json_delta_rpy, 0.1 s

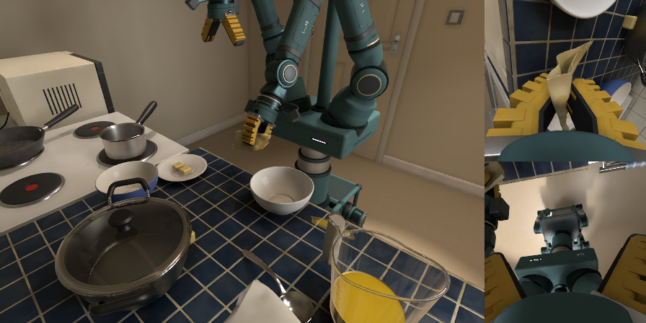R 455 -93 334, 0 0 -100, 0 -100 0, 87. L 529 84 113, 61 0 -79, 79 0 61, 0. Camera 1022 540 456, -61 -61 -51, -70 72 -2

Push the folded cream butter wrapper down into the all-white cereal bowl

{"right": {"position": {"x": 0.0, "y": 0.1, "z": 0.0}}, "left": {"position": {"x": 6.3, "y": 19.8, "z": 0.0}, "rotation": {"roll": 0.0, "pitch": 1.2, "yaw": 0.0}}}
